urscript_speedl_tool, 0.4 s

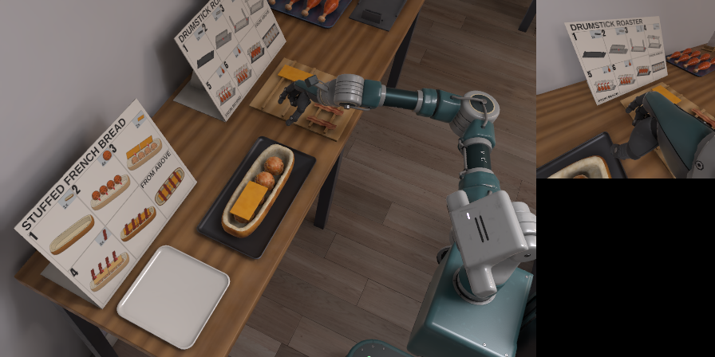R 77 1088 1003, -57 81 -16, -26 0 97, 45, tips 15 6 125, 15 88 125, 6 44 74, -9 40 66, -21 39 60. Base. Camera 1212, 2 82 58, 100 -3 0

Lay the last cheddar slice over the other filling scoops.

speedl(in_tool([-0.108, 0.202, -0.080, -0.44, 0.03, 0.59]), a=5)
rq_move(136)
set_thumb([0.000, 0.000, 0.000])
set_index([0.000, 0.000, 0.000])
set_middle([0.000, 0.000, 0.000])
set_ring([0.000, 0.000, 0.000])
set_little([0.000, 0.000, 0.000])
set_base([0.000, 0.000, 0.000])
